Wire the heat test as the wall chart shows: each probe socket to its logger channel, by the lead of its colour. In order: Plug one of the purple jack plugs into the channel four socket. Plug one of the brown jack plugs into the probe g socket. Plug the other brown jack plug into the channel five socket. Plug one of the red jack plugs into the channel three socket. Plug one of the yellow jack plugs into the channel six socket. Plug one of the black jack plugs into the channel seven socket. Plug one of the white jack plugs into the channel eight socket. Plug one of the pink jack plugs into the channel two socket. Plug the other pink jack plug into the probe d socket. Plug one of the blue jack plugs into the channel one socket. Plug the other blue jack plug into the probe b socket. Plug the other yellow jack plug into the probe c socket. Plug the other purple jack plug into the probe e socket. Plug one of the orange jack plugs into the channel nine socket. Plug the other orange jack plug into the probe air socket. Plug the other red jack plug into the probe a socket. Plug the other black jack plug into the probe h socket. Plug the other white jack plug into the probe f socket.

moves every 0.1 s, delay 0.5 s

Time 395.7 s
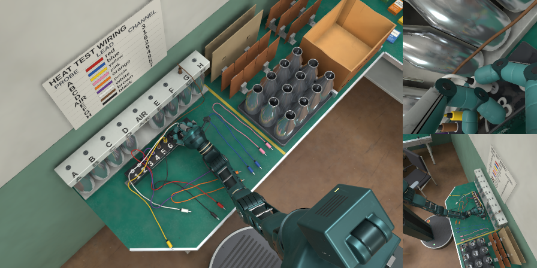C567 R478859409433532567525595480021t500529604i513508635m489506635e545824315

R500500501t500500501
hold
R498500500502500499500t500500502
R495500499503500498500
R496501499502500498500
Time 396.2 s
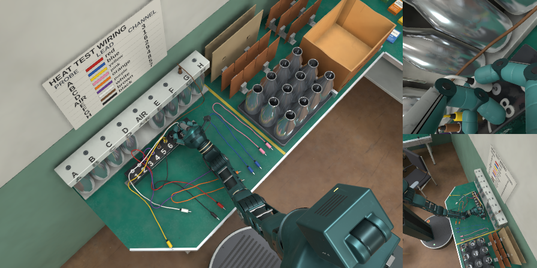C567 R478858409433531567524595480021t500529604i513508635m489506635e546824314

R497503500t500500498
R498504500
R498506500
R498508499
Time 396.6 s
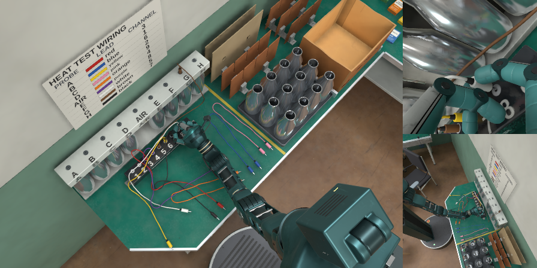C567 R478858409433531568525595482021t500529605i513508635m490506635e545824315

R498508499
R498507499t500500501
R499509499
R498512499
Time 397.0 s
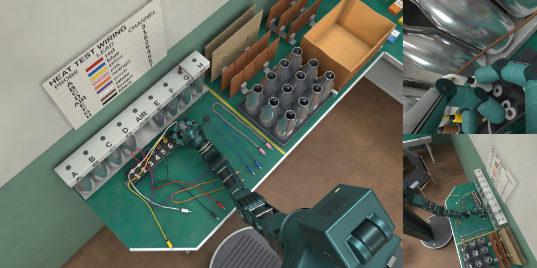C567 R477858409433530568526595483021t500529604i514508635m490506635e545823316

R498513499499501499500
hold
hold
R499510499
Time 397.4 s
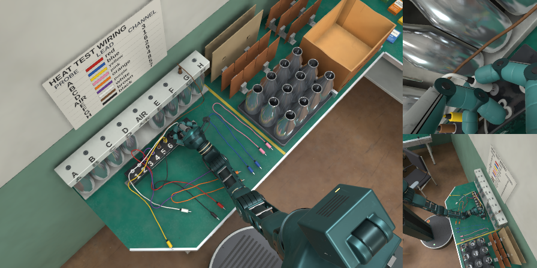C567 R478859409433530568526595484021t500529604i514508635m490506634e544822317

R499508499
R499504499
R499501499
R500497501
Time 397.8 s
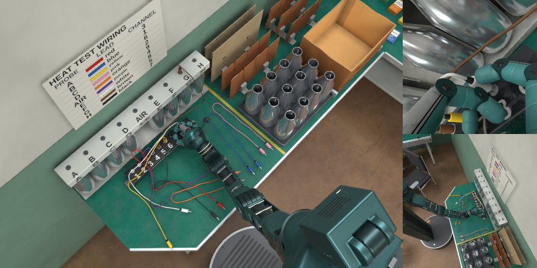C567 R478859409433529569526595484021t500529605i514508635m491505634e543821318

R501495502
R501495502
Rt500500502
R500499500
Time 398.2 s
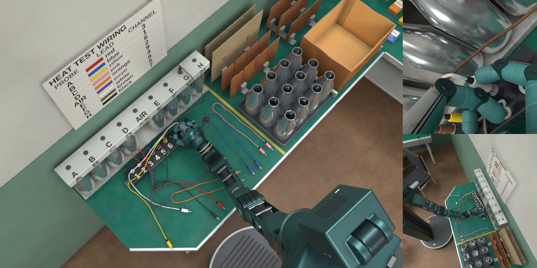C567 R478859409434531568527595483021t500529605i514508635m490506634e545823316

Rt500500499
Rt500500497
hold
R498501498
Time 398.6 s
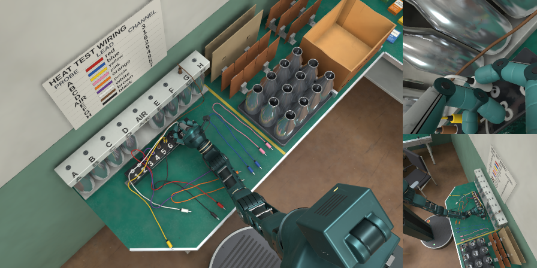C567 R478858409434531568527595483021t500529605i513508635m490506635e545824315

R496502497
R496502497
R497503498t500500502
R497505498t500500503
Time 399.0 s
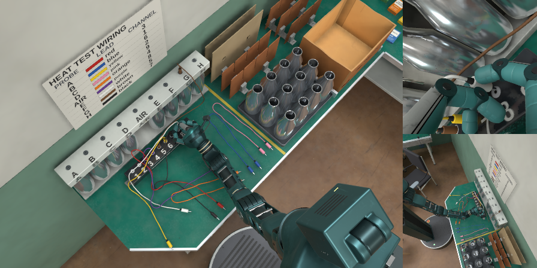C567 R478858409434531568526595483021t500529604i513508635m490506635e545824315

R497506498
R498508498
R498508498t500500498
R498508499
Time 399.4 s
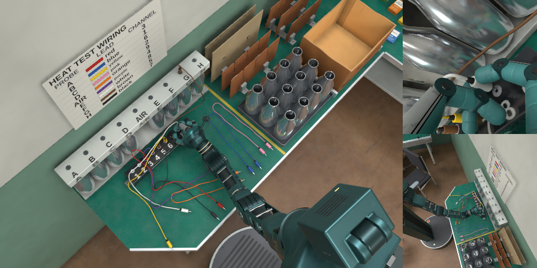C567 R477858409434531569526595483021t500529603i514508635m490506635e545824315

R498510498
R498512498
R498514499
hold
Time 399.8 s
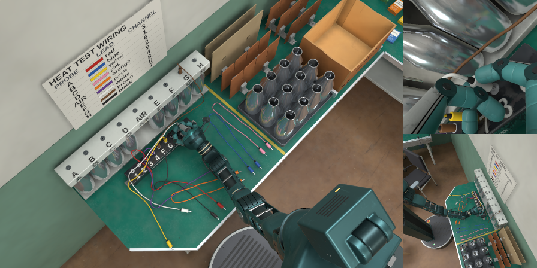C567 R478859409434530568526595483021t500529606i514508635m491505635e544823316

R498514498
hold
hold
R498511498
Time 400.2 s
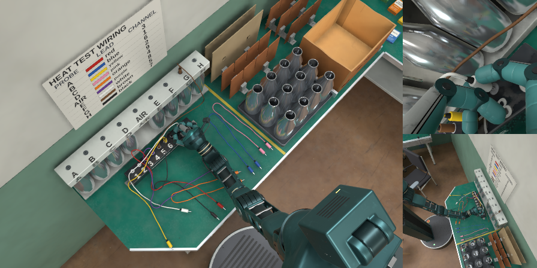C567 R477859408433529569525595484021t500529604i514508635m491505634e543821318

R499508498
R499505499
R499501499
R500498501
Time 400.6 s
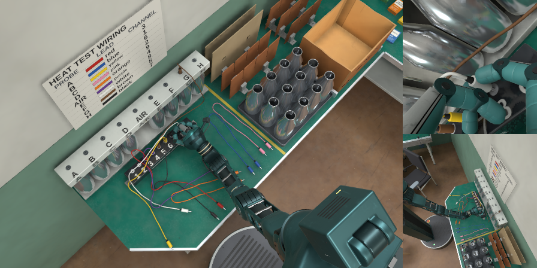C567 R477859409433529569525595484021t500529604i514508634m491505634e543821319

R501495502
R501494502
hold
Rt500500502
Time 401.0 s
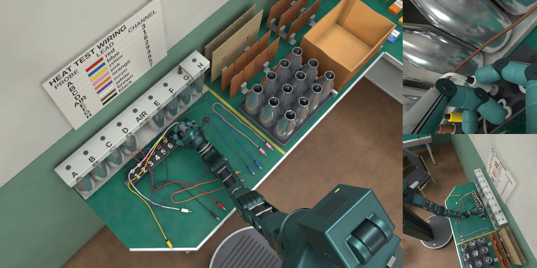C567 R478859409434531568527595483021t500529604i514508635m490506634e544823316

hold
hold
Rt500500499
Rt500500498
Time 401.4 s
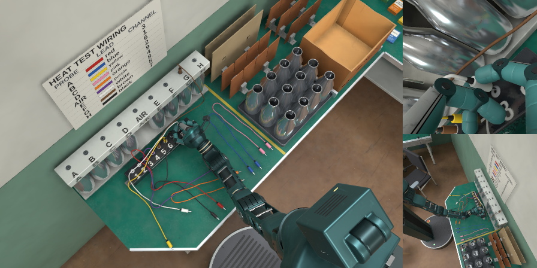C567 R478858409434531568527595483021t500529604i514508635m490506635e545824315

Re502508496
Re503515492
Re504519491
Re504521491
R500499500e504522491
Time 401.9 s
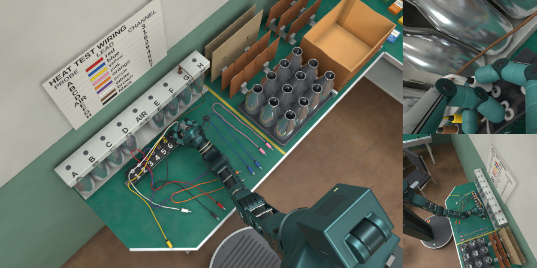C567 R478858409434531568526595483021t500529605i514508635m490506635e545824315

Re503522492
Re502519494
R500500500e502516496
Re501512497
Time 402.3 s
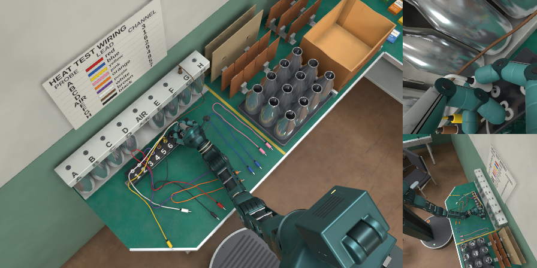C567 R478858409434531568526595483021t500529604i514508635m490506635e547832312

R500501500
hold
R500500500
hold
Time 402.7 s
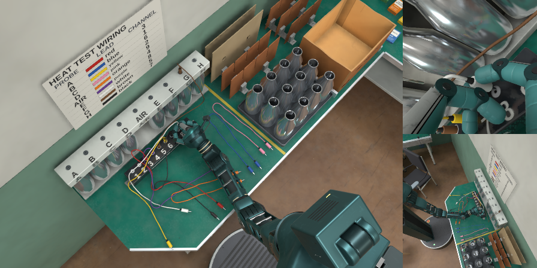C567 R478858409434531568527595483021t500529604i513508635m490506635e548840309

hold
R499500500500497500500
R499499499500494500500
R499498499500493500500
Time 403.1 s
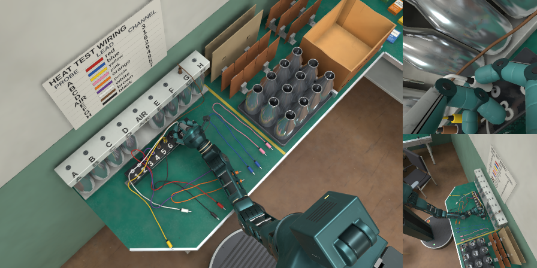C567 R478858409434531568526595483021t500529604i513508635m490506635e548841309

R499499499500492500500
R499499500500491500500
R499499500500492500500
R499500500500493500500
R499501499500493500500
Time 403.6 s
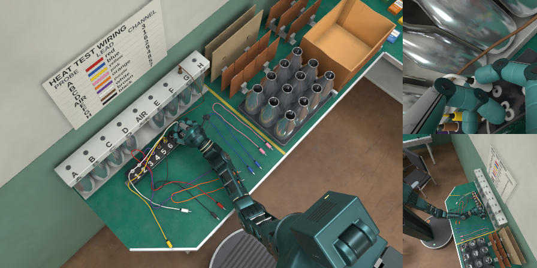C567 R477857409429531564528595485021t500529604i513508635m490506635e549841310

R500501499500493500500
R500501499500494500500
R499501500500494500500
R499502499499494500500
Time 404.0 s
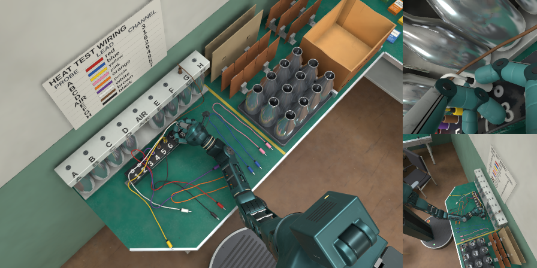C567 R477857408422531555529595488021t500529604i513508635m490506635e549839315

R499501500500494500500
R499501500500495500500
R500501500500495499500
R500501499500495499500
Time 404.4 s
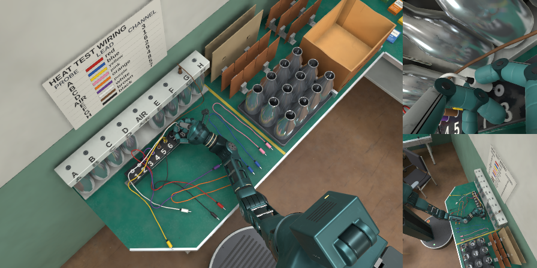C567 R476858408417531546530595492021t500529604i513508635m490506635e549837319

hold
hold
hold
R499503500
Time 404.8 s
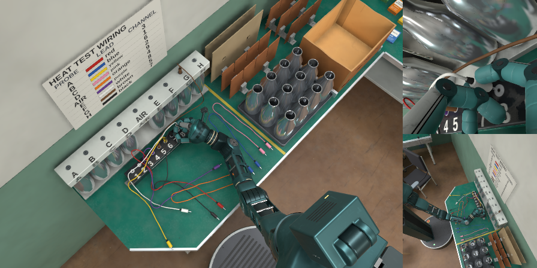C567 R476858407414531540531595494021t500529604i513508635m490506635e549834324

R499506500
R500506500
R501505500
R502506500
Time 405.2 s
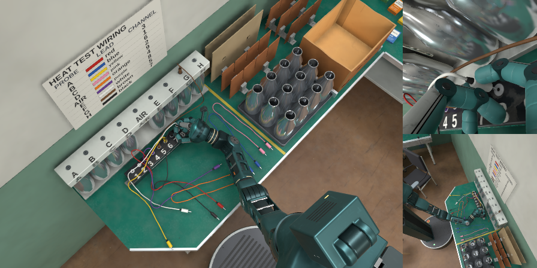C567 R476858407413531538531595495021t500529604i513508635m490506635e549833325

R501507500
R501509499
R500508499
R500508500
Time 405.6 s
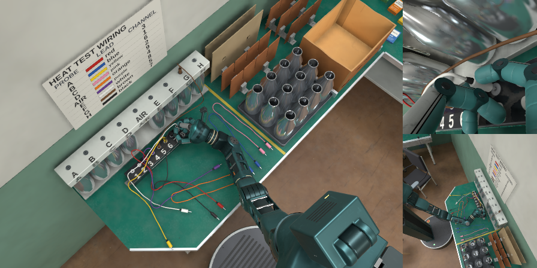C567 R476860407413531538531595495021t500529604i513508635m490506635e548832327

hold
hold
R500503499t500500501i493496496m506497496
R501501499i497498499m502499499
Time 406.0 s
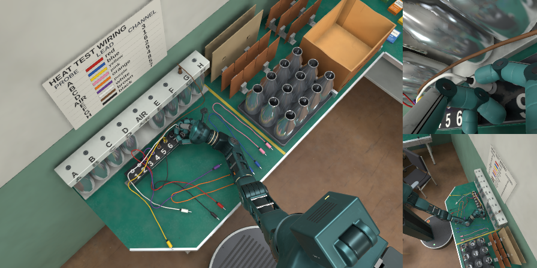C567 R476861407413530538531595495021t500529604i513508635m490506635e548831328

R502498499496500497500t500499500i501500500m499500500
R503496499493500494500
R504495500492500492500t500498500i501501499m499501499
R505493500493500493500t500497501i502501499m499501499
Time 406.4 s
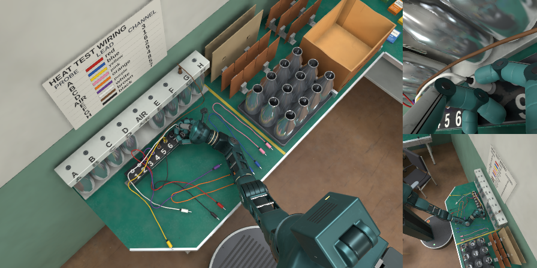C567 R476861407413531538531595495021t500529604i513508635m490506635e548831328

R506491499496500496500t500485514i505503500m495503500
R506491498t500466525i511506501m489506500
R501492500t500464525i508505501m491505501
R496493502500500500500t500474515i504502501m495503501
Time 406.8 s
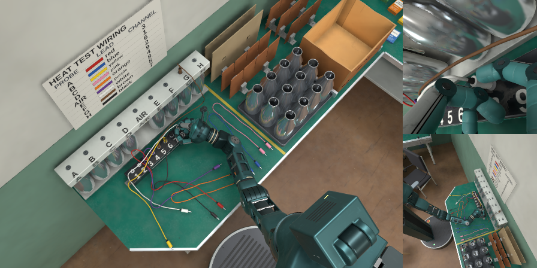C567 R477861407416541535539591487023t500528604i515509635m488507636e550834324

R493496502t500482508i499500501m500500501
R493499502t500489505i497499501m503498501
R496500502i497498500
Rt500497501i496498500
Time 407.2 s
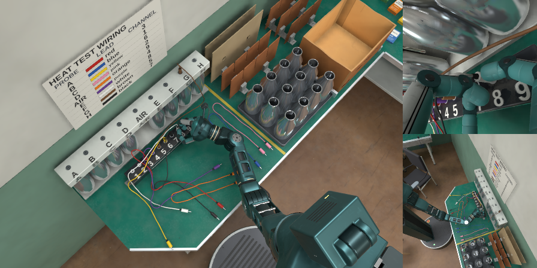C567 R479857407417545533542589484018t500499627i523513636m479512635e551836322

hold
Rt500499500
Ri498499501m502499501
Ri498499501
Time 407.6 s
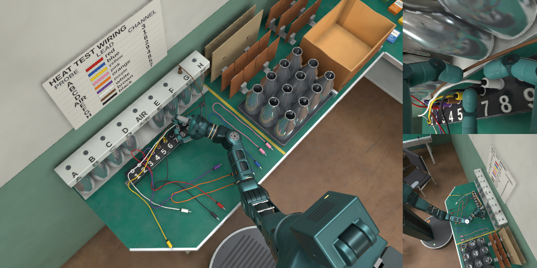C567 R477856408417545533542589483029t500480636i522513637m480511637e550835323

Ri497498500m503498500
Rm503498499
Ri497498499m504498499
Ri497498499
Ri497498499m503498499
Ri497498499m504498498
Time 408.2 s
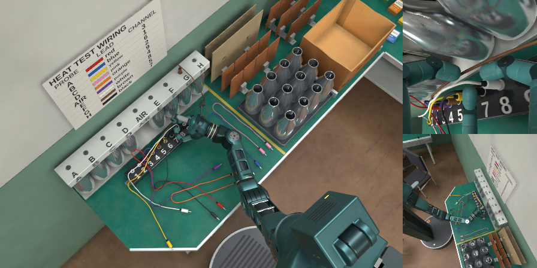C567 R477856408417545533542589484025t500479636i518510637m483510638e550835323

Ri497498499
Ri497498499m503498499
Ri497498499m503498499
Ri497498499m503498499
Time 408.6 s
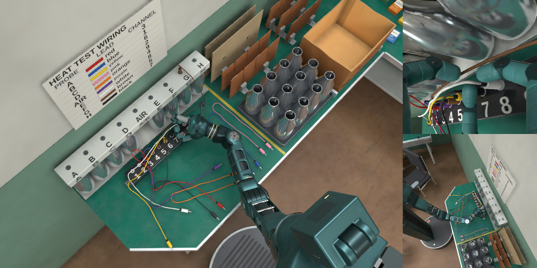C567 R477856408417545533542589484019t500479636i514508636m487508636e550835323

Ri497498499m503498498
Ri497498499m503498498
R500503500i497498498m503498498
R499509500i497498498
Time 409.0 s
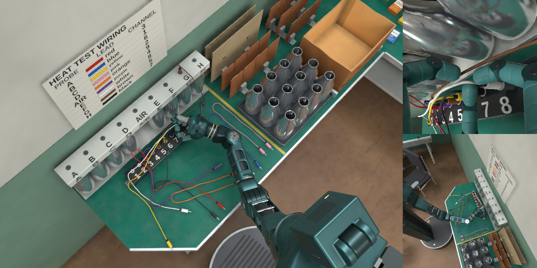C567 R477856408417545533542589484013t500479636i511506635m490506635e550835323

R499514499i497498498m503498498
R500517499i497498499m503498499
R500518499
R499519500
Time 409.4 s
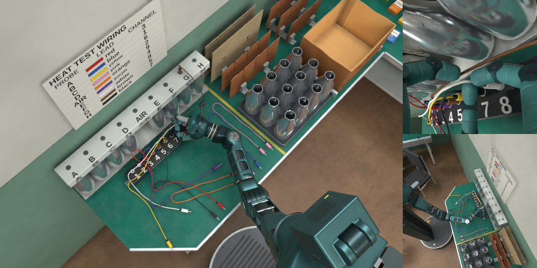C567 R477856408417545533542589484010t500479636i508505634m492505634e550834323

R498517501
R499517500m502499500
R500513499
R500507499
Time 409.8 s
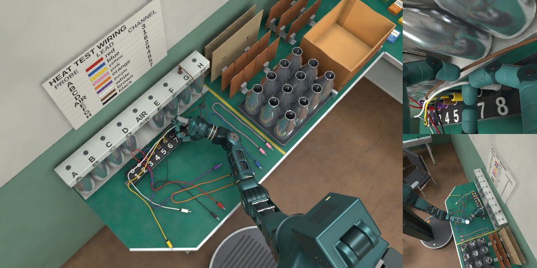C567 R477859408417544533541590485009t500479636i507504633m493504633e549833325

R500505499498501499500
R500505500
R500505499
hold
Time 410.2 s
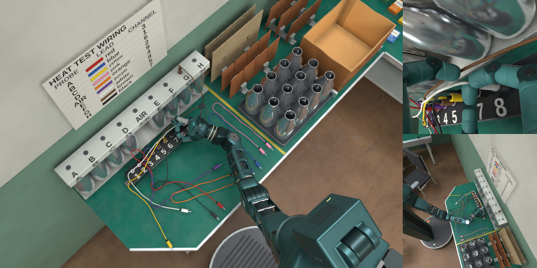C567 R476859408417544533542590485009t500479636i507504633m493504633e549833325

hold
hold
R500503500t500502500i510506503m490506503
R502501499t500500501i515508503m486508503
